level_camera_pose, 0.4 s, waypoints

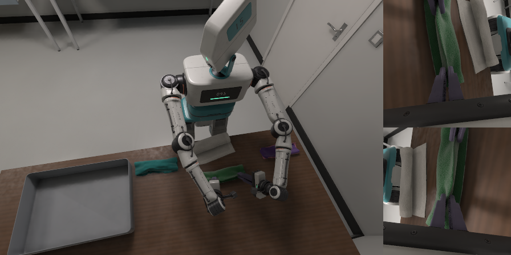R 194 1041 283, 14 76 63, 16 61 -77, 8. L 344 1042 314, -38 76 53, -15 -62 77, 6. Base. Camera 1888, 5 86 51, 100 -6 0
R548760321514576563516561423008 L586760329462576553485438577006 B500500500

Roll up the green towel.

R548761320516577562516560422004 L586762327462577552484440578006
